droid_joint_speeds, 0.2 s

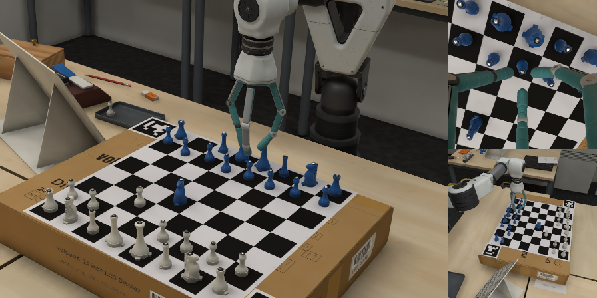R joints 113 27 -99 103 103 -86 6, 594 -36 178, 0 0 -100, 36 93 0, 27, tips 0 -20 200, 17 10 200, -17 10 200. Torso joints 252. Base. Camera 1760 398 815, -82 -35 -46, -41 91 4

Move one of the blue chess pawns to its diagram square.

[-0.17, 0.00, -0.15, 0.04, -0.19, 0.19, 0.03, 0.85, 0.000, 0.008, 0.000, -0.007, -0.004, 0.001, 0.007, -0.004, 0.001, 0.010, 0.000, 0.000, 0.00]
